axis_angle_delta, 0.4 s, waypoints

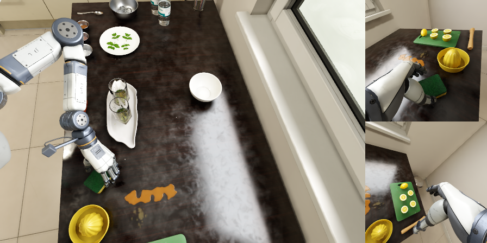R 528 18 373, 0 0 -100, 100 0 0, 96, tips 15 -12 123, 21 106 124, 4 106 125, -13 107 122, -28 104 102. L 340 188 55, 2 -41 -91, -100 -5 0, 72, tips 15 -6 125, 21 -92 126, 4 -95 125, -12 -97 122, -28 -97 106. Camera 584 231 774, -15 39 -91, 82 56 10

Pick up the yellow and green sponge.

left position: 0.0 -0.7 -2.1; rotation: -0.66 -0.76 0.00 0.5; gripper: 8.3; thumb: 0.0 0.9 -0.1; index: 0.0 -0.3 -0.1; middle: 0.0 -0.1 0.0; ring: 0.0 0.0 0.0; little: 0.0 0.0 0.0
